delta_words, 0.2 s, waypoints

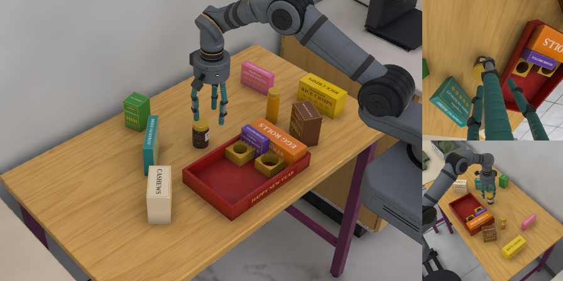R 18 1092 1366, 0 100 -1, 96 0 29, 69. Base. Camera 1216, 1 66 75, 100 -2 0

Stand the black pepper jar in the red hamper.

R left 24 down 6 away 6 cw 3 tipleft 1 B500500500
